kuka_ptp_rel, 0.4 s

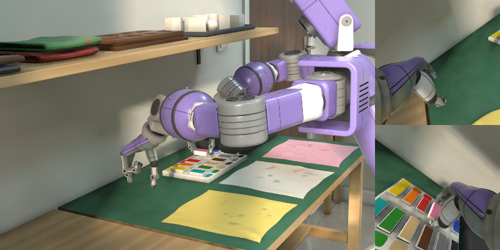R joints 124 26 -100 104 -129 73 -97, 567 -11 54, -1 0 -100, 100 6 -1, 42, tips 15 18 124, 24 75 125, 7 75 125, -10 42 56. L joints 123 86 -95 115 65 -55 40, 504 378 78, 0 0 -100, -100 -5 0, 39, tips 15 -10 124, 15 -84 125, 6 -44 74, -10 -40 66. Torso joints 317. Base. Camera -379 1435 544, 55 -80 -23, -83 -56 -3

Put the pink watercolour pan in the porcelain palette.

R: PTP_REL {A1 -1.55, A2 0.25, A3 -0.77, A4 -1.42, A5 -1.89, A6 -1.87, A7 -0.17}
R: GRIP(26.5)
L: GRIP(38.6)
